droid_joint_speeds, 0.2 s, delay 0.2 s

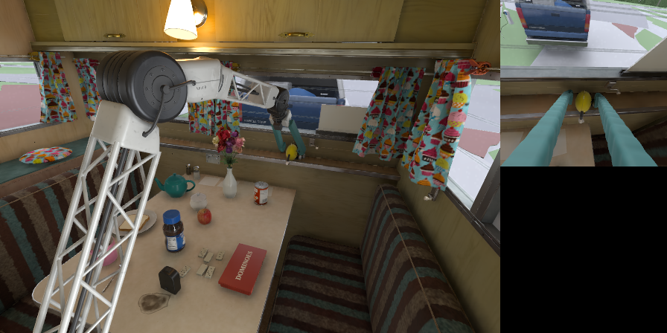R joints 8 22 81 10 32 -14, 1165 -116 232, 72 -1 -70, -1 -100 0, 76. Torso joints 12. Camera 35 -445 639, 82 41 -41, 46 -89 2

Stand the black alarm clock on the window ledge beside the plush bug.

[0.00, -0.04, 0.02, 0.00, 0.02, 0.00, 0.57, 0.000]
